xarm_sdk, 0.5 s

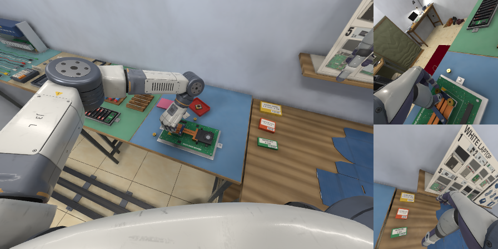R 409 -450 367, 0 0 -100, 62 -79 0, 96, tips 15 -12 123, 21 106 124, 4 106 125, -13 107 122, -28 104 102. L 475 33 61, 0 -1 -100, 56 -83 0, 4, tips 15 -33 124, 16 -59 125, 7 -45 63, -10 -43 56, -22 -42 50. Base. Head -5 54. Camera 122 -7 563, 59 -5 -81, -9 -100 0
right.set_servo_cartesian([409.4, -450.1, 366.9, -180.0, -0.1, 38.2])
right.set_gripper_position(850)
right.move_thumb(15.0, -12.0, 123.1)
right.move_index(21.1, 105.6, 124.2)
right.move_middle(4.0, 106.3, 125.3)
right.move_ring(-12.5, 106.7, 121.6)
right.move_little(-28.1, 104.4, 102.2)
left.set_servo_cartesian([474.7, 33.4, 61.4, 179.7, 0.2, 34.4])
left.set_gripper_position(36)
left.move_thumb(15.0, -32.7, 123.9)
left.move_index(16.2, -59.1, 125.5)
left.move_middle(6.7, -44.6, 62.8)
left.move_ring(-9.9, -43.2, 56.1)
left.move_little(-21.8, -41.5, 50.5)
base.move(0.0, 0.0, 0.0)
head.move(-5.1, 53.9)

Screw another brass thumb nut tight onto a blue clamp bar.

right.set_servo_cartesian([410.0, -449.7, 366.8, -180.0, -0.1, 38.2])
left.set_servo_cartesian([474.9, 33.5, 61.0, 179.7, 0.2, 34.4])
left.set_gripper_position(80)
left.move_thumb(14.0, -29.7, 123.9)
left.move_index(15.7, -63.5, 125.5)
left.move_middle(6.7, -43.0, 65.8)
left.move_ring(-9.9, -42.7, 59.1)
left.move_little(-21.4, -40.0, 53.5)
base.move(-0.1, 0.0, 0.0)
